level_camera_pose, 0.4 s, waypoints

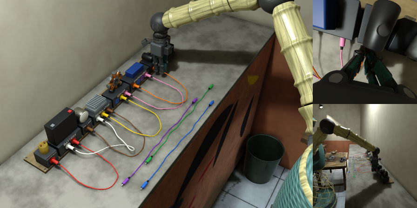R 21 987 1327, 1 100 -1, 55 0 84, 10. Base. Camera 2053, 0 67 74, 100 0 0
R505747582501600499555500584010 B500500500

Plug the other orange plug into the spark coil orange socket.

R506747582499600501555500584020 B500500501
